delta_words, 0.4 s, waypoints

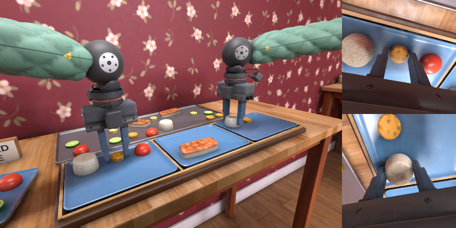R 197 208 565, 0 100 0, 50 0 -86, 47. L -142 215 386, 0 100 0, 87 0 49, 36. Camera 1115, -1 31 95, 100 5 0

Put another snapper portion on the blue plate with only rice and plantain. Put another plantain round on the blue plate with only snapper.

R right 1 down 2 near 1 tipaway 0 open 15 L right 1 down 2 near 1 tipaway 0 open 11
